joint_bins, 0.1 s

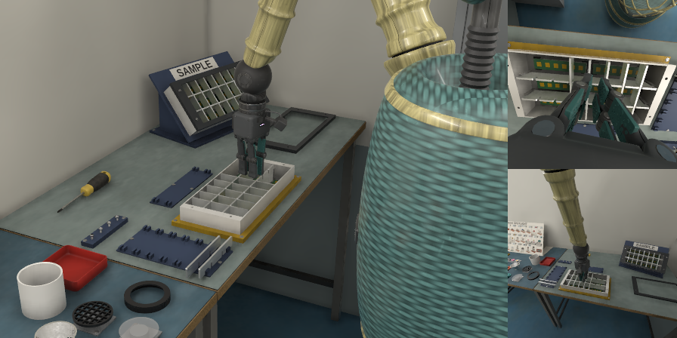R joints 157 17 -25 133 -14 -19 8, 475 -455 105, 0 0 -100, 42 91 0, 13. Torso joints 592. Base. Camera 185 1008 790, 17 -89 -42, -98 -20 2

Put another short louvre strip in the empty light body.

127 125 133 130 127 130 145 30 129 128 128 128
